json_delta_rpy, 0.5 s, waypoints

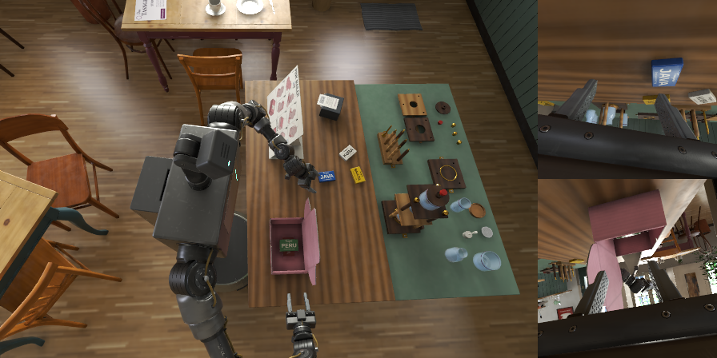R 418 -266 955, -14 86 -50, -99 -16 0, 56. L 478 282 873, 63 -2 -77, 13 99 8, 82. Base. Camera 249 -296 2249, -1 38 -92, 99 12 4

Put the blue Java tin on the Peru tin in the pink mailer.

{"right": {"position": {"x": 0.2, "y": -0.4, "z": -0.2}}, "left": {"position": {"x": 46.4, "y": 71.3, "z": -11.4}, "rotation": {"roll": -3.6, "pitch": 5.5, "yaw": 22.0}}}
